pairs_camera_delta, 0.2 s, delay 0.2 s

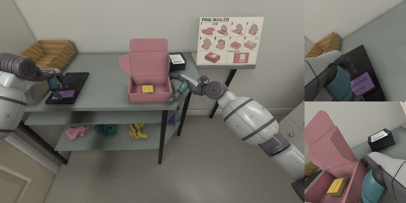R 79 -69 757, -89 34 30, -4 -73 69, 119, tips 21 -33 140, 30 149 141, 5 150 142. L -475 -56 728, 0 69 73, 17 71 -68, 69, tips 21 -13 153, 30 -103 155, 6 -103 155. Base. Head 0 46. Camera 527, 0 -70 -72

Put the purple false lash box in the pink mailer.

R: position x=+0 y=+0 z=+0 rotation rx=+0.0 ry=+0.1 rz=+0.1 thumb thumb_x=+1 thumb_y=+0 thumb_z=+0 index index_x=+0 index_y=-1 index_z=+1 middle middle_x=+0 middle_y=+0 middle_z=+0 | L: position x=-1 y=+12 z=+17 grip=-5 thumb thumb_x=+0 thumb_y=-4 thumb_z=+0 index index_x=+0 index_y=+3 index_z=+0 middle middle_x=+0 middle_y=+2 middle_z=+0 | base forward=+0 left=+0 turn_left=+0.0 | head pan=+0.1 tilt=-0.1
